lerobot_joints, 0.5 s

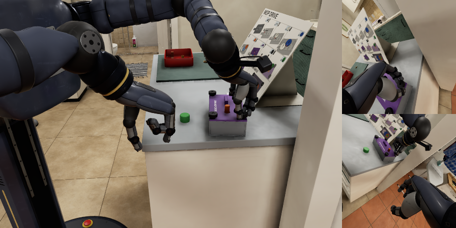R joints 99 54 -95 127 77 -56 32, 452 -108 1006, 0 0 -100, 69 72 0, 27, tips 15 17 124, 15 75 125, 6 43 74, -10 41 66, -21 39 59. L joints 99 24 -108 89 71 -100 130, 588 170 951, 0 0 -100, -40 -92 0, 17, tips 15 -29 124, 24 -61 125, 6 -61 125, -10 -40 65, -21 -39 59. Torso joints 674. Base. Camera 656 -509 1286, -34 83 -45, 93 36 -4
{"right_j1.pos": 99.4, "right_j2.pos": 54.4, "right_j3.pos": -95.3, "right_j4.pos": 127.0, "right_j5.pos": 76.9, "right_j6.pos": -56.0, "right_j7.pos": 32.1, "right_grip.pos": 28, "right_thumb_x.pos": 15.3, "right_thumb_y.pos": 17.5, "right_thumb_z.pos": 124.4, "right_index_x.pos": 15.2, "right_index_y.pos": 75.4, "right_index_z.pos": 125.2, "right_middle_x.pos": 6.5, "right_middle_y.pos": 43.1, "right_middle_z.pos": 73.7, "right_ring_x.pos": -9.8, "right_ring_y.pos": 40.6, "right_ring_z.pos": 65.6, "right_little_x.pos": -21.5, "right_little_y.pos": 39.3, "right_little_z.pos": 59.5, "left_j1.pos": 99.2, "left_j2.pos": 23.7, "left_j3.pos": -107.9, "left_j4.pos": 88.9, "left_j5.pos": 70.6, "left_j6.pos": -100.2, "left_j7.pos": 130.2, "left_grip.pos": 17, "left_thumb_x.pos": 15.3, "left_thumb_y.pos": -29.0, "left_thumb_z.pos": 124.2, "left_index_x.pos": 23.7, "left_index_y.pos": -60.9, "left_index_z.pos": 125.4, "left_middle_x.pos": 6.4, "left_middle_y.pos": -60.6, "left_middle_z.pos": 125.2, "left_ring_x.pos": -9.7, "left_ring_y.pos": -40.2, "left_ring_z.pos": 65.1, "left_little_x.pos": -21.2, "left_little_y.pos": -39.1, "left_little_z.pos": 58.6, "t1.pos": 673.9, "forward.pos": 0.0, "left.pos": 0.0, "turn_left.pos": 0.0}

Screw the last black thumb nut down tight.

{"right_j1.pos": 99.4, "right_j2.pos": 54.3, "right_j3.pos": -95.3, "right_j4.pos": 127.0, "right_j5.pos": 76.9, "right_j6.pos": -55.9, "right_j7.pos": 32.1, "right_grip.pos": 28, "right_thumb_x.pos": 15.2, "right_thumb_y.pos": 17.6, "right_thumb_z.pos": 124.4, "right_index_x.pos": 15.2, "right_index_y.pos": 75.2, "right_index_z.pos": 125.2, "right_middle_x.pos": 6.5, "right_middle_y.pos": 43.4, "right_middle_z.pos": 73.5, "right_ring_x.pos": -9.8, "right_ring_y.pos": 40.6, "right_ring_z.pos": 65.6, "right_little_x.pos": -21.1, "right_little_y.pos": 38.5, "right_little_z.pos": 58.9, "left_j1.pos": 101.3, "left_j2.pos": 43.1, "left_j3.pos": -109.8, "left_j4.pos": 106.6, "left_j5.pos": 57.3, "left_j6.pos": -63.9, "left_j7.pos": 78.5, "left_grip.pos": 0, "left_thumb_x.pos": 16.2, "left_thumb_y.pos": -49.4, "left_thumb_z.pos": 117.8, "left_index_x.pos": 21.9, "left_index_y.pos": -48.6, "left_index_z.pos": 121.5, "left_middle_x.pos": 5.3, "left_middle_y.pos": -52.0, "left_middle_z.pos": 120.9, "left_ring_x.pos": -9.7, "left_ring_y.pos": -40.1, "left_ring_z.pos": 59.2, "left_little_x.pos": -20.3, "left_little_y.pos": -40.1, "left_little_z.pos": 54.3, "t1.pos": 674.3, "forward.pos": 0.0, "left.pos": -0.1, "turn_left.pos": 0.0}
